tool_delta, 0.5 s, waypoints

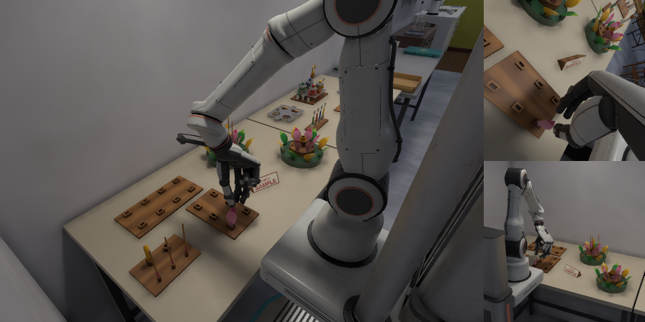R -23 586 631, 5 91 -42, 55 32 77, 20, tips 21 46 177, 33 88 178, 9 87 178, -14 57 94, -30 56 84. Base. Camera 698, 0 57 82, 100 1 0

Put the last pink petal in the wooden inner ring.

R506497523500500500499t500500500i500500500m500500500r500500500l500500500
